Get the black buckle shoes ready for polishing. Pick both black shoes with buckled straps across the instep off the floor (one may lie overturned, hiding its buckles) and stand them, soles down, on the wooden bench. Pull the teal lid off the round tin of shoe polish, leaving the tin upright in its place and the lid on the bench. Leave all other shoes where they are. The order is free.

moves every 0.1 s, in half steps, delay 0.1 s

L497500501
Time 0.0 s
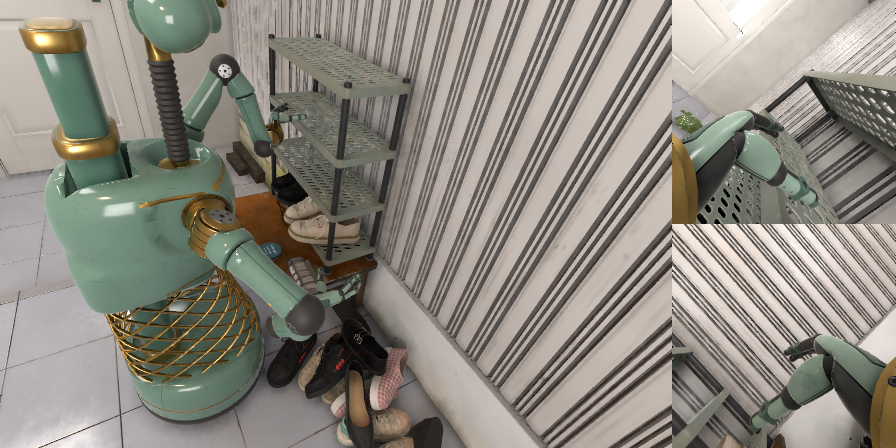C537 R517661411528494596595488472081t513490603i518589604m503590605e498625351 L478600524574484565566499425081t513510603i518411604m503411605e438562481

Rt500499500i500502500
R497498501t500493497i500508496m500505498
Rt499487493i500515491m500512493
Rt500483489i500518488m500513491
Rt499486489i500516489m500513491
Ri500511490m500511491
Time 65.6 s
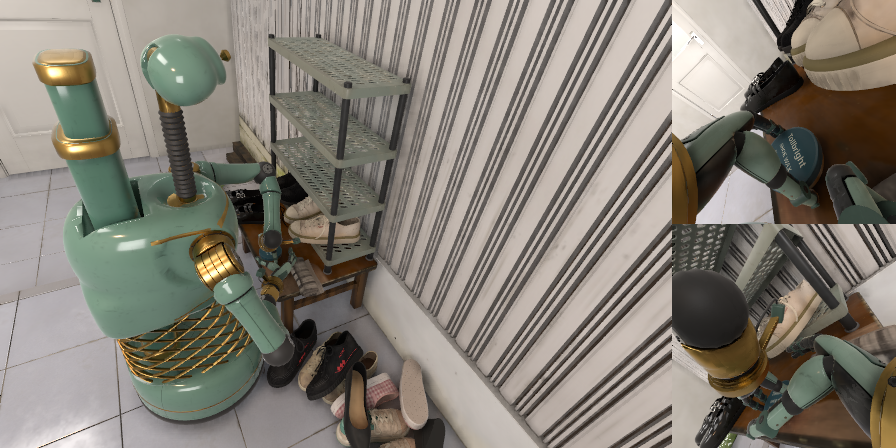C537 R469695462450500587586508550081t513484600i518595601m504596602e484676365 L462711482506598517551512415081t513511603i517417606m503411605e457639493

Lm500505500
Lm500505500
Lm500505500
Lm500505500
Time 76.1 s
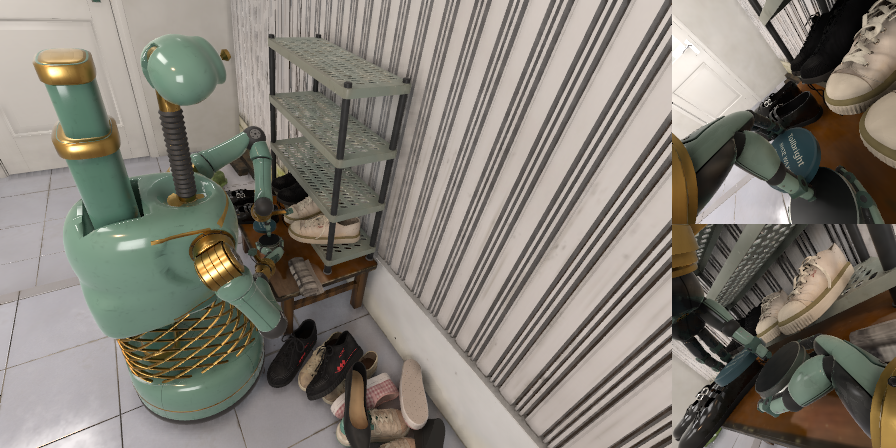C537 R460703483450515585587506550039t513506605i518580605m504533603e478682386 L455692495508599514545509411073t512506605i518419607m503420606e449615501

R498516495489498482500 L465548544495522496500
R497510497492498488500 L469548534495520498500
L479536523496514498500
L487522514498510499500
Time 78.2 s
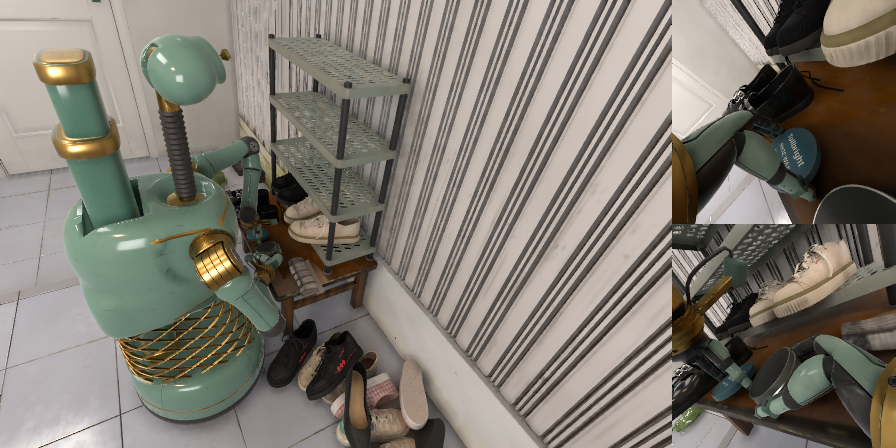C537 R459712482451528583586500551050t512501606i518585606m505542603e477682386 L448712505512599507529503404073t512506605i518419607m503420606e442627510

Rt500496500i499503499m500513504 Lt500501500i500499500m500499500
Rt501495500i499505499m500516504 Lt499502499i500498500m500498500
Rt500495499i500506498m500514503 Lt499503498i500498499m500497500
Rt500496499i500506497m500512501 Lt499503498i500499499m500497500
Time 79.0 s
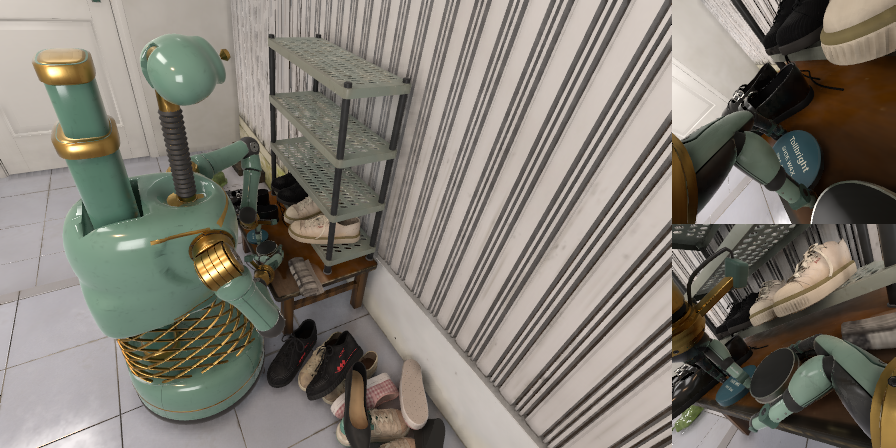C537 R459712482451528583586500551081t512486601i517597601m505574606e477682386 L448712505512599507529503404081t512511602i518418606m503414606e442628510

Rt502502501i501498500m497524488 Lt501501500m501497499
Rt502502501i500495502m498511494 Li500494498
Rt500501501i500496501m499502498 Li500495498
Ri500499500m500492505
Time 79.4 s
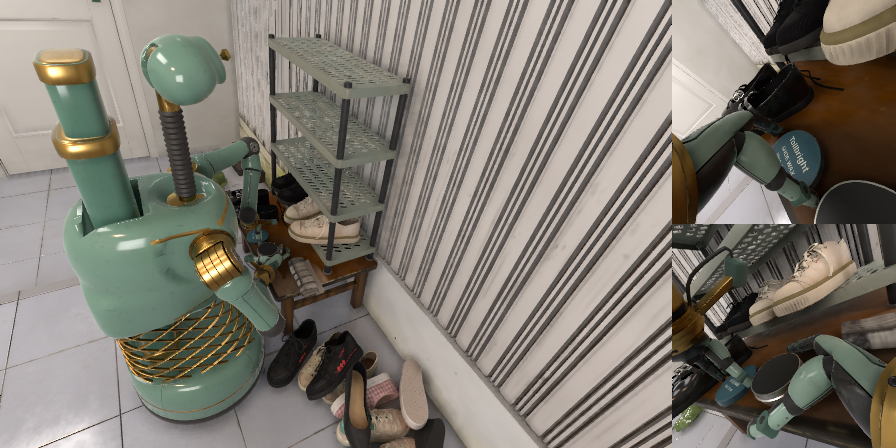C537 R459712482451528583586500551081t513484600i518595602m502613593e477682386 L448712505512599507529503404081t513512602i518413605m504408604e442628510

Rt500501500m501487507 Lt500501500i500498499
Rt501500500i500503498m501485508
Rt500501500i500503498m501487506
R501498498t499500500m500490504
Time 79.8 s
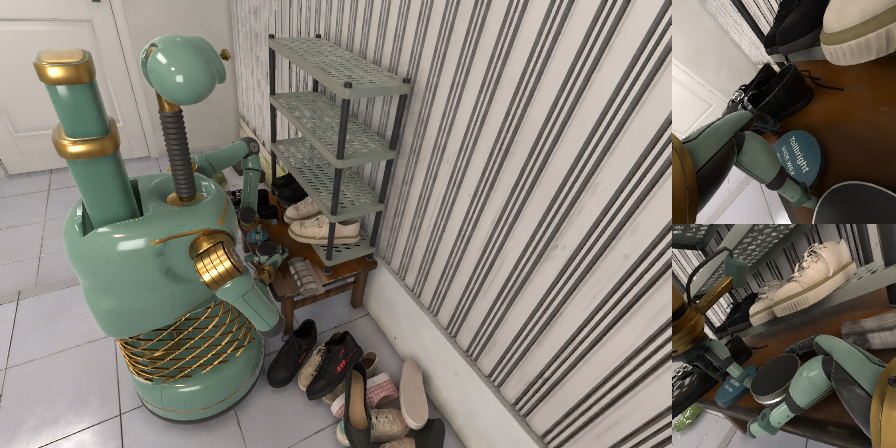C537 R459712482451528583586500551081t513485600i517591603m503601600e477682386 L448712505512599507529503404081t513513602i518409603m504408604e442628510

R502488496t500499500m500493502
R503476493t500496498i500509495m500501499 L500498500
R507464485t498493496i501513492m500509495 L500488500
R507456475t499494496i501511493 L499474497
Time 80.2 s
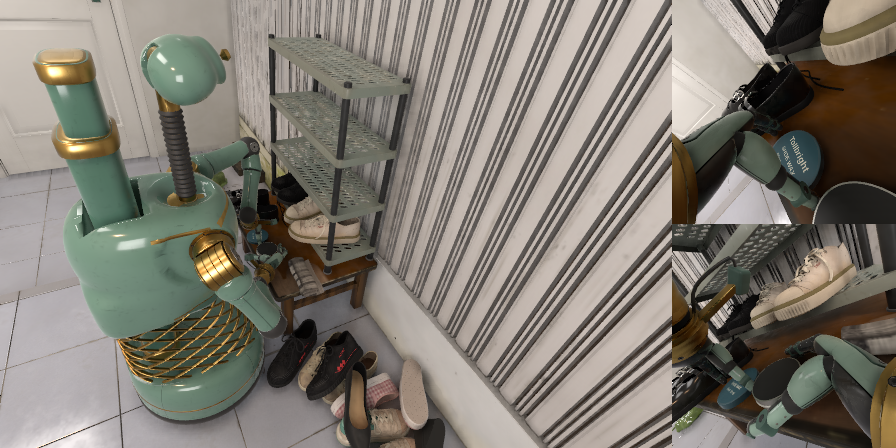C537 R460710481451528583586500551081t513483600i517592603m504592603e478682385 L448712505512599507529503404081t513513602i518408603m504408604e442627510

R505450454t498496498i500507495 L499460497
R505448434501502498500t501499498i500504496 L502452496
R520452426496506498500t501499499i500504497m500501499e527472431 L517456481497500501500e495466498
R538458425493508497500e528464427 L534462463494500504500
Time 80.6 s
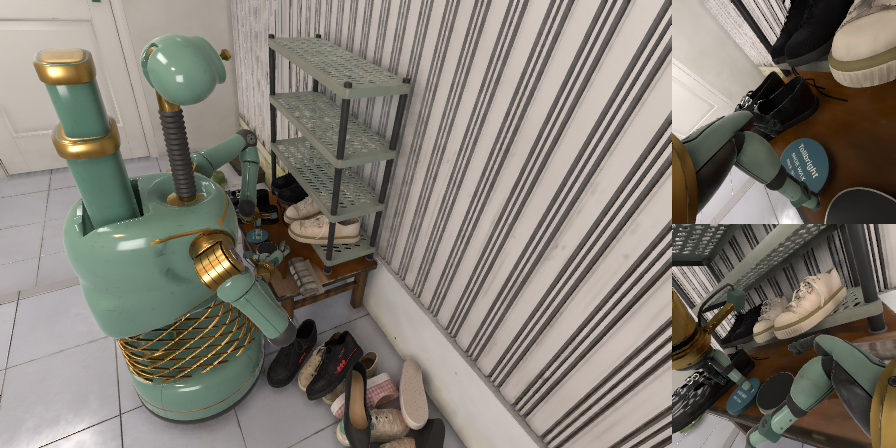C537 R461699472452529583587500550081t512478597i518600599m504601598e485677376 L448704505512599507529503404081t513513602i518408603m504408604e440620510

R559470428491514496500 L551460446491500505500
R574482433487520494500i500503497 L559456432488502503500
R582488434484522493500 L556448424485506500500
R584492435483522494500 L550442424485510495500
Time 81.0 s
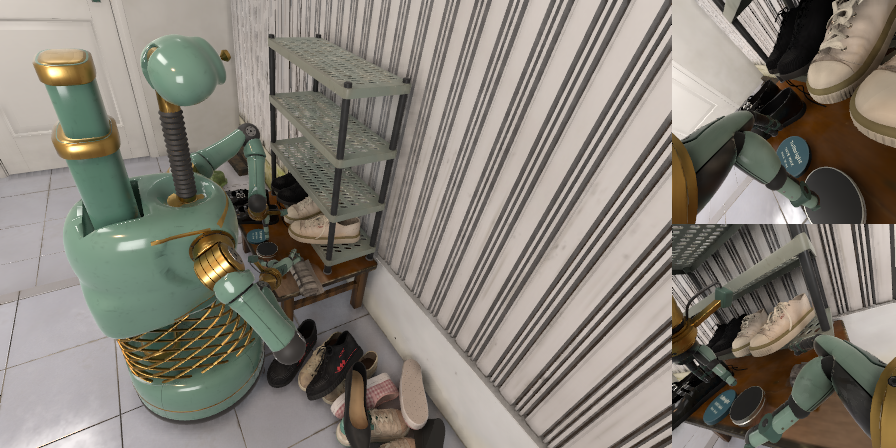C537 R473693456462537585591501541081t513477596i518601599m504602598e491668361 L458695494509600500528498404081t513513602i518408603m504408604e445614505

R584496435483522494500 L544438426483514490500
R584498435481522494500 L543434429482516486500
R582500434481524494500 L543432434482518481500
R582502434480524495500 L541432437484522477500
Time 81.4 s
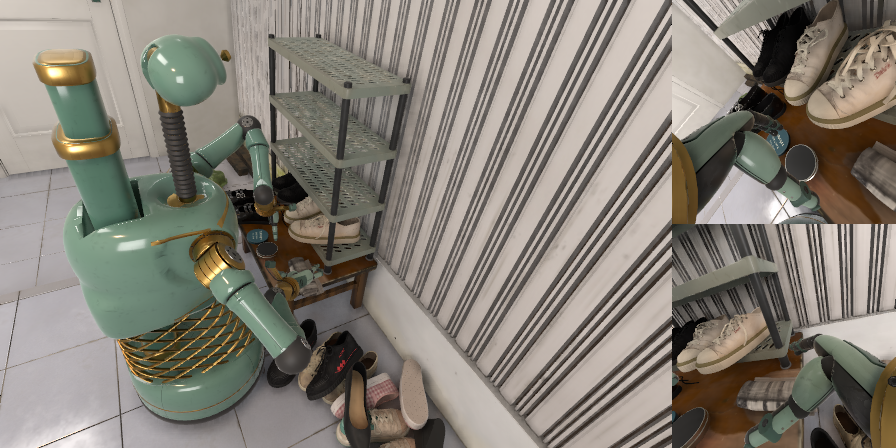C537 R492692441477550583597501526081t513477596i517601599m504602598e493655349 L468681477515598488519485403081t513513602i518408603m504408604e446605498

R582504434480524495500 L540434446485524476500e483476499
R581504433478524495500 L537438453485524476500
R581504433478524495500 L534440458485522474500
R581506433478524495500 L532442462488522473500
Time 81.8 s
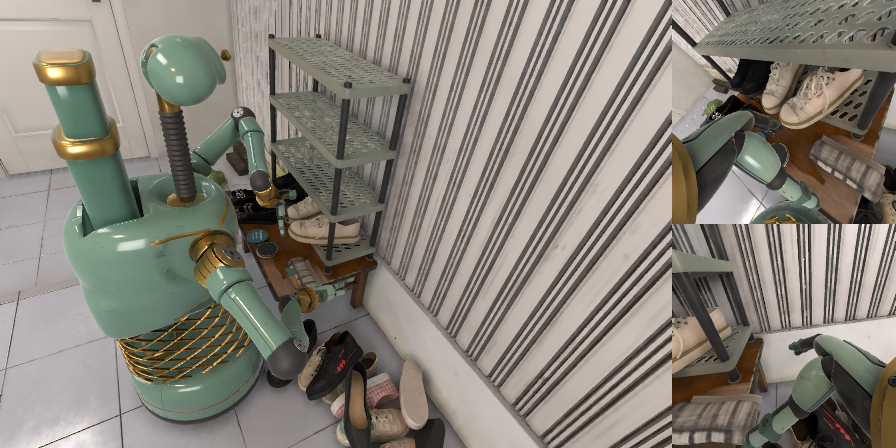C537 R511693427493563577600501508081t513477596i517601598m504602598e491644341 L478667464528592473498472404081t513513602i518408603m504408604e442598497

R580506431478526495500 L531444466488524473500
R579506432477526496500 L528446467488522473500
R579508432477526496500 L527446468488522473500
R579508432478526495500 L527448468488522473500
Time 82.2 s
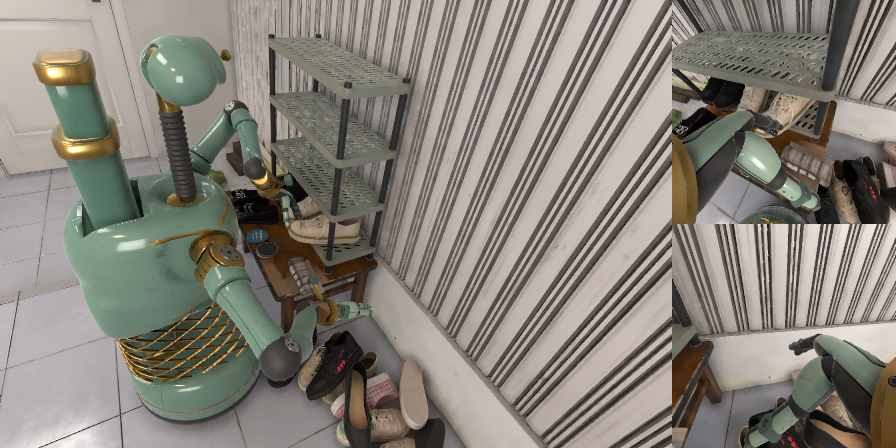C537 R529695411508575566599498490081t513477596i517601598m504602598e488638337 L485654455539582459476467409081t513513602i518408603m504408604e438595498

R577508432476526496500 L527448470488522473500
R576508433476526496500e506508507 L523450473490520474500
R578508434477524496500 L515462481492516479500
R577510432477524496500 L510476487495510487500
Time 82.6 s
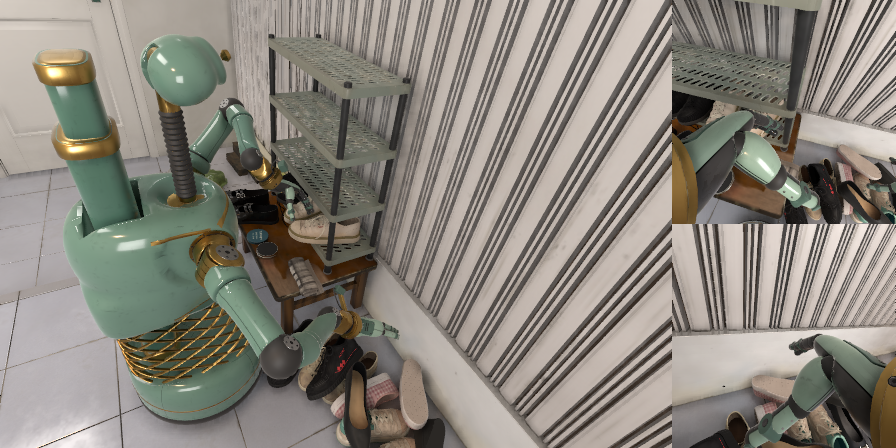C537 R546697396521584550596493472081t513477596i517601598m504602598e489638338 L491642448547570446455467417081t513513602i518408603m504408604e435594500

R579508432476526496500 L505488494
R576510433476526496500 L501496498499502497500
R571510440478524495500 L497500501
R563508447480520495500
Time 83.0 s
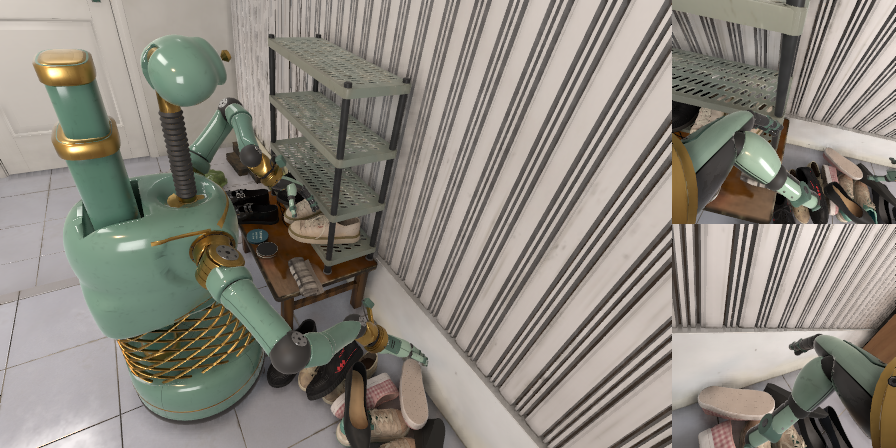C537 R564700380530590531589485457081t513477596i517601598m504602598e493640342 L493638446548566442449468420081t513513602i518408603m504408604e434595500

R544504461486516498500
R526502477490510498500
R512500492
hold
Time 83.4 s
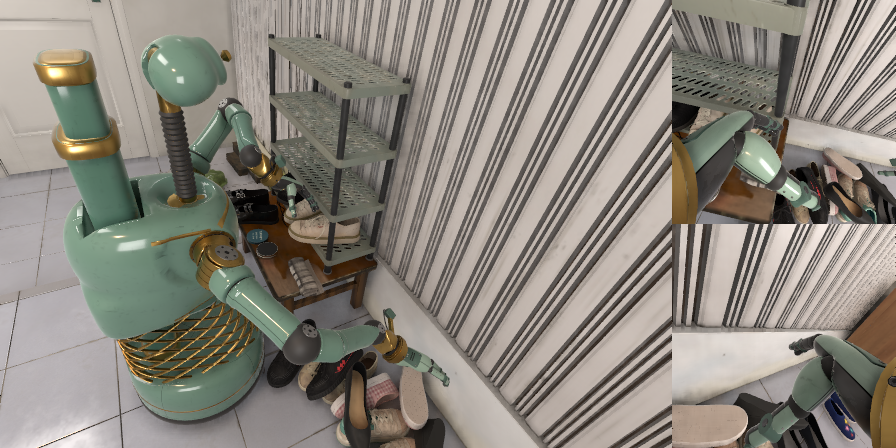C537 R574701370534593517583479449081t513477596i517601598m504602598e497642347 L493638446548566442449468420081t513513602i518408603m504408604e434595500

hold
R497500501
hold
R498506499e499512502 L498506499
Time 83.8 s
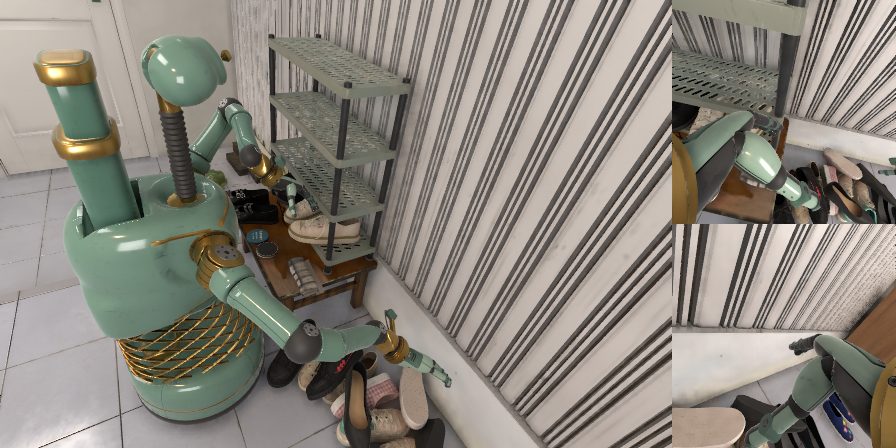C537 R575701370534592516583478449081t513477596i517601598m504602598e498642348 L493638446548566442449468420081t513513602i518408603m504408604e434595500

R498516499e501524503 L498518499e506522501
R497528501e501534503 L499530502e504536502
R499538502e503542503 L499540502e502542501
R500548500e504546506 L497550501e504546500
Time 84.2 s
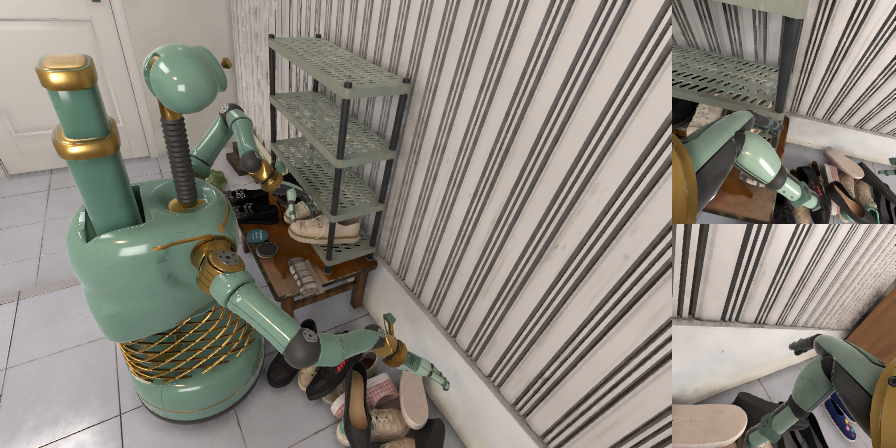C537 R575706370534592516583478449081t513477596i517601598m504602598e497646348 L493643446548566442449468420081t513513602i518408603m504408604e434599501

R498550499e504548506 L498552499e507546499
R497544501e502546505 L498546499e504544500
R497540501e501542503 L497540501e503542499
R500538500e503542503 L497540501e503542499
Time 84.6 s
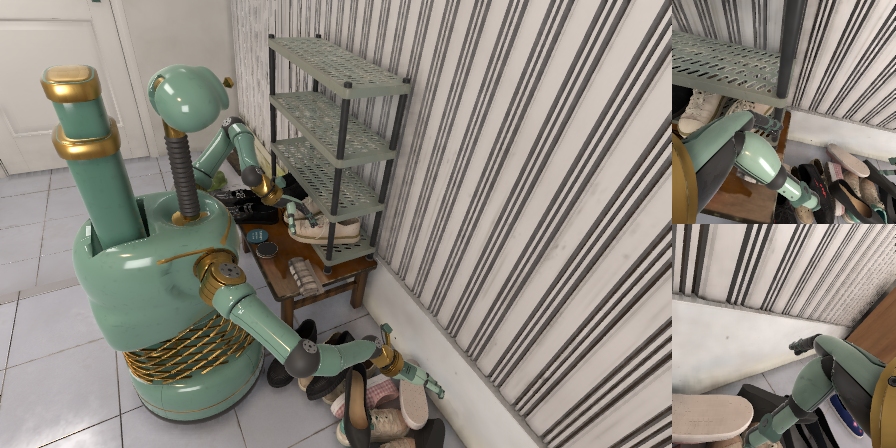C537 R575717370534592516583478449081t513477596i517601598m504602598e498656348 L493654446548566442449468420081t513513602i518408603m504408604e435608500

R500538500e501542503 L499542502e503542499
R498536499e501542503 L500538500e501540498
R498538499e502542501 L498536499e501540498
R498540499e501544503 L497542501e503544499
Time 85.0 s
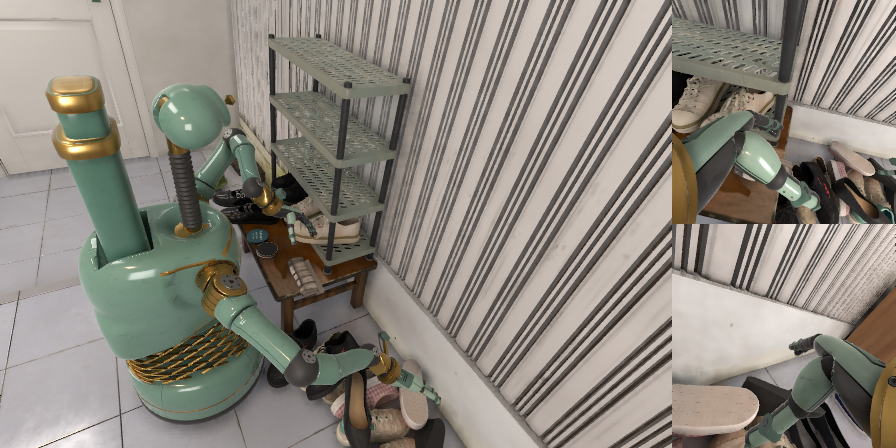C537 R575725370534592516583478449081t513477596i517601598m504602598e498665348 L493663446548566442449468420081t513513602i518408603m504408604e435617500

R499540502e501542503 L497542501e502544501
R499540502e503544503 L500542500e503542499
R498538499e501542503 L500538500e503542499
R498538499e502540501 L497538501e502542501
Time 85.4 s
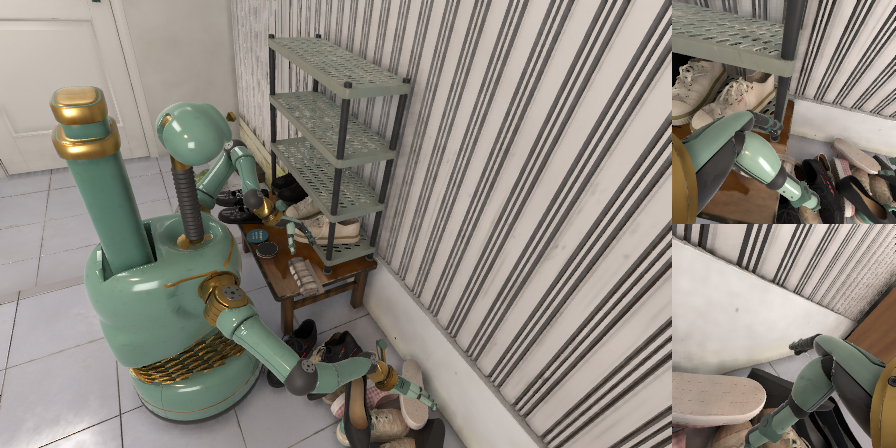C537 R575735370534592516583478449081t513477596i517601598m504602598e498674348 L493672446548566442449468420081t513513602i518408603m504408604e435626500

R499534502e502540501 L497536501e500540500
R499526502e499538497 L498528499e498538499
R498514499e499524497 L498516499e498524499
hold
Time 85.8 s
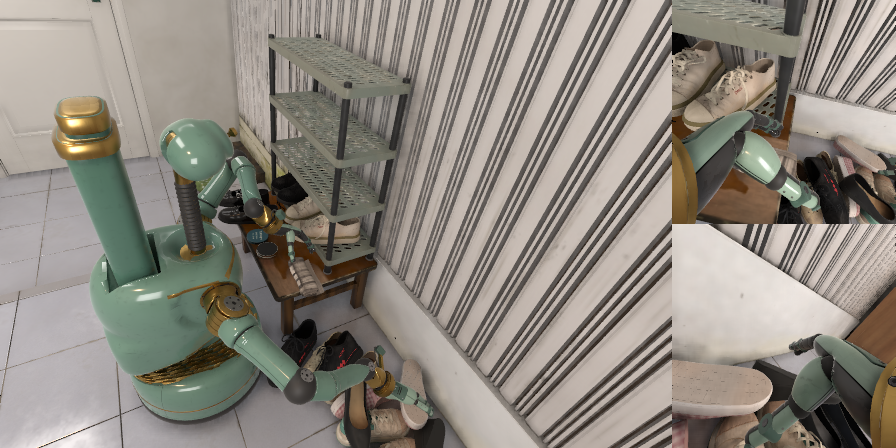C537 R575742370534592516583478449081t513477596i517601598m504602598e497682348 L493679446548566442449468420081t513513602i518408603m504408604e434635500

L499500502
hold
hold
hold
R502508505497496501500t500496497i500505494m500505496
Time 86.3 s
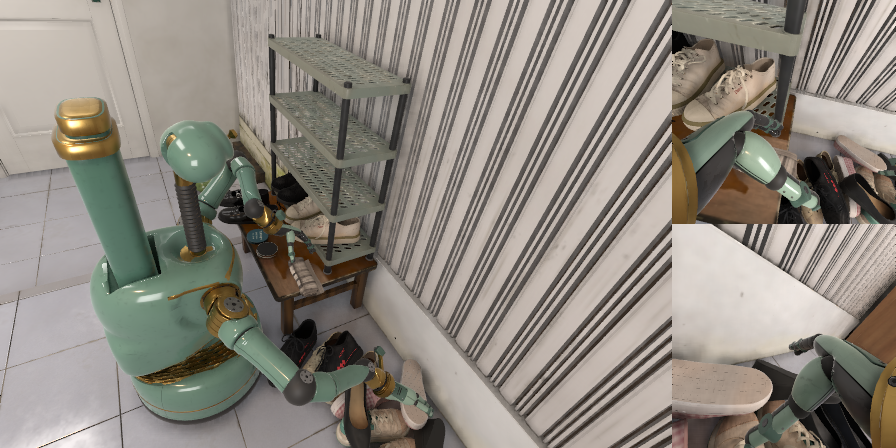C537 R575742370534592516583478449081t513477596i517601598m504602598e497683348 L493679446548566442449468420081t513513602i518408603m504408604e434636501

R505518513493490501500t500495496i500508493m500506495
R510528522488482503500t500495496i500505494
R512538527482474505500t500498498i500502498m500502499
R515542531482472505500m500501500
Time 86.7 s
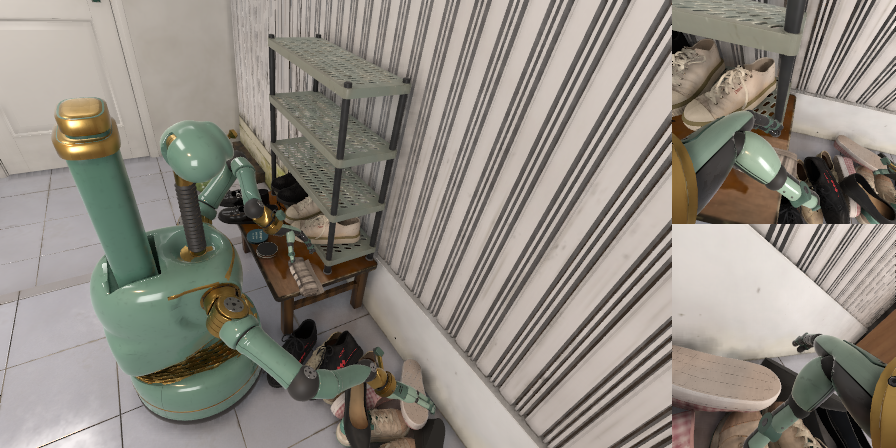C537 R576747373531594513588477459081t513472592i517608592m504607593e499685351 L493679446548566442449468420081t513513602i518408603m504408604e434636501

R514544533482472505500
R512540527485476504500
R508534521488482503500
R505528513493488501500
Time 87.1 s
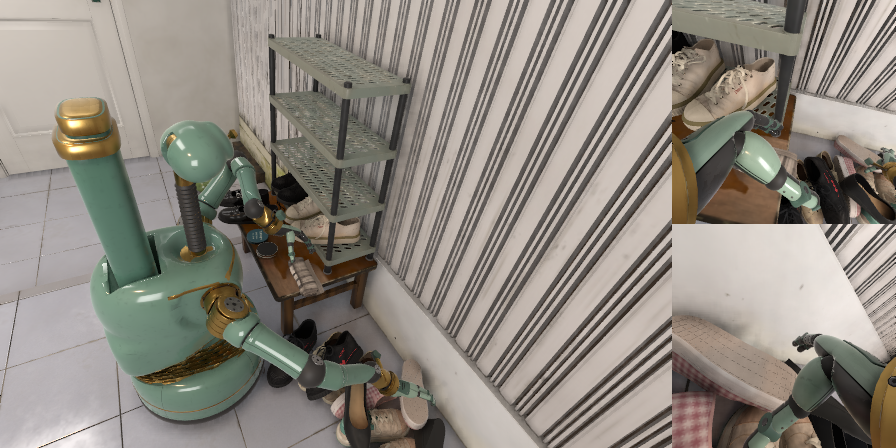C537 R579756379525597507595477480081t513471592i517607592m504608593e503690361 L493679446548566442449468420081t513513602i518408603m504408604e434636500

R504522506496494500500
R504520502
R502520501
R500518500
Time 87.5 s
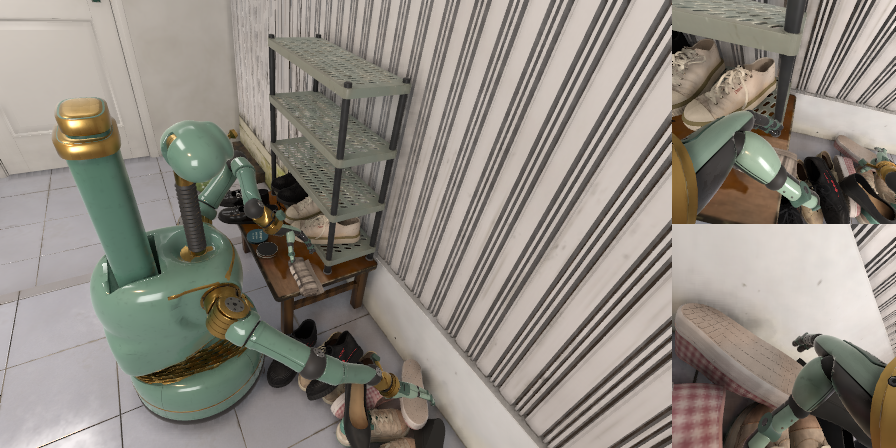C537 R581762381524597505596477484081t513471592i517607592m504608593e503694368 L493679446548566442449468420081t513513602i518408603m504408604e434636500

R500514500
R498508499
hold
hold
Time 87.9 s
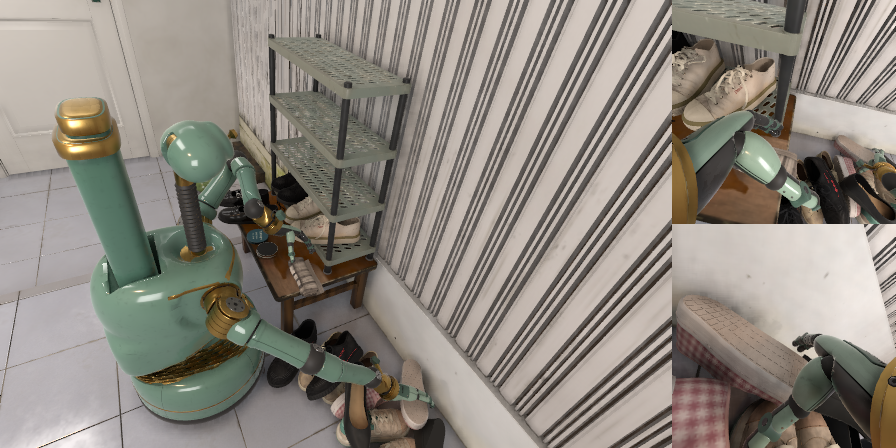C537 R581765381524597505596477484081t513471592i517607592m504608593e503697373 L493679446548566442449468420081t513513602i518408603m504408604e434636500

Rt500503503i500494504m500496503
Rt500505504i500494505m500495504
Ri500494504m500495504
Ri500494504m500495504
Rm500494504
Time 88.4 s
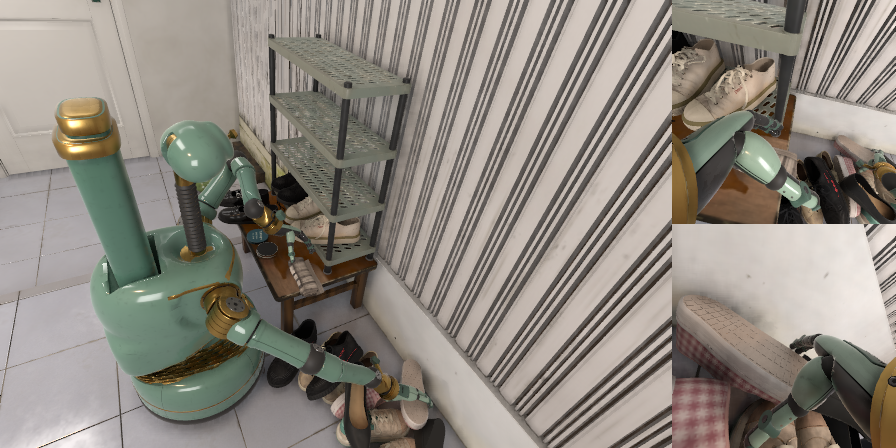C537 R581765381524597505596477484081t513476595i517601597m504603597e503697373 L493679446548566442449468420081t513513602i518408603m504408604e434636500

Rt500502501i500499500m500499500
Rt500503502
Rt500504503
Rt500504502
Rt500504502i500501500
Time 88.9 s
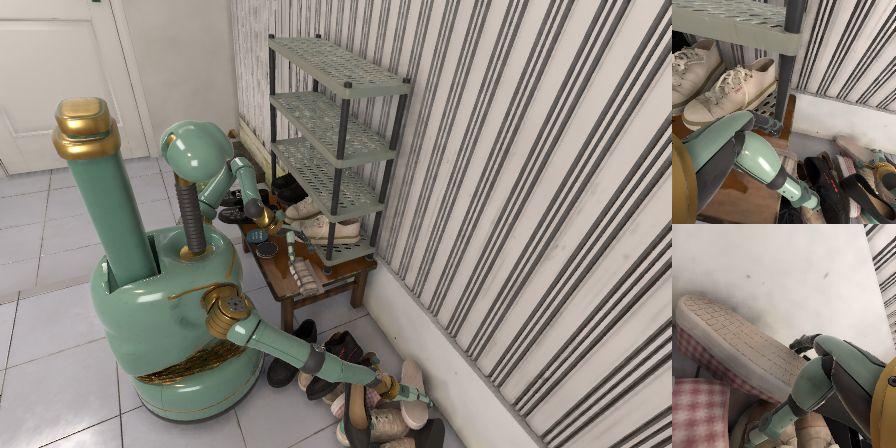C537 R581765381524597505596477484081t513480598i518601597m504602598e503697373 L493679446548566442449468420081t513513602i518408603m504408604e434636500

hold
hold
Ri500499500
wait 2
Rt500504501i500493503m500496501
Rt501519505i500484506m500491502
Rt502535505i499475507m500486503
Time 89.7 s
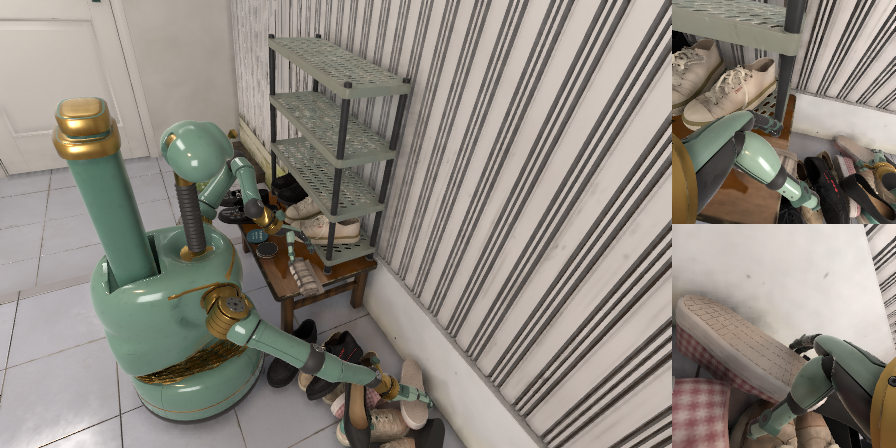C537 R581764381524597505596477484081t513486600i518600597m504601598e503697373 L493679446548566442449468420081t513513602i518408603m504408604e434636500

Rt502536503i499473506m500486503
Rt502527499i499476505
Ri499476505
Rt501524498i499475505m500489503
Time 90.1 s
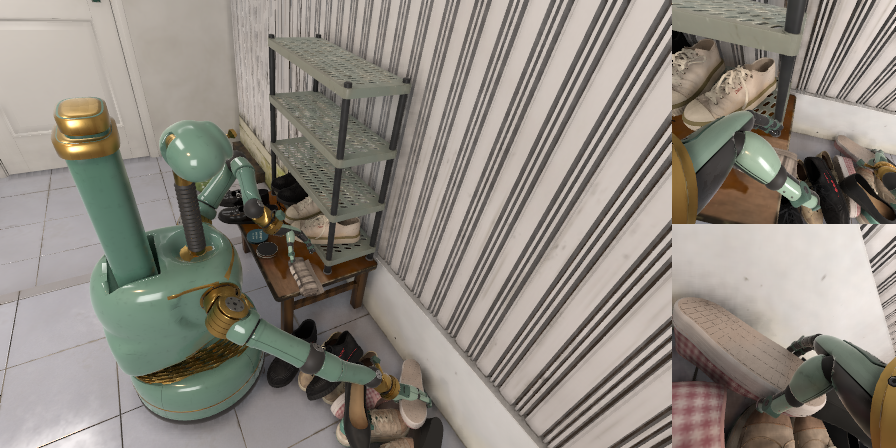C537 R581764381525597505596476484076t514505605i518593600m504595599e503697373 L493679446548566442449468420081t513513602i518408603m504408604e434636500

Rt500526497i499473505m500488503
Rm500487503
Rt500527496i499472505m500487503
Ri499473505
R493504501
R493498501
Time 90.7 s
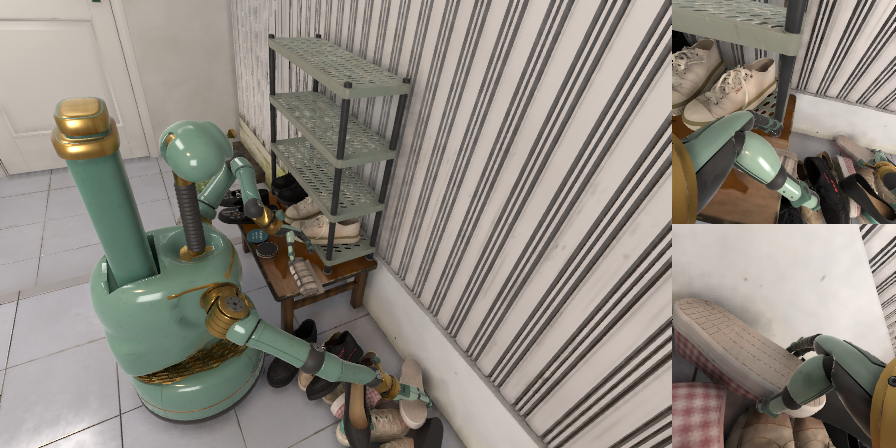C537 R581763381525597505596476484076t514505605i518593601m503594601e503697373 L493679446548566442449468420081t513513602i518408603m504408604e434636500

R493492501
R493486501
R493480501t500534496i500469505m501480504
R496476500t500541496i500466506m501482504
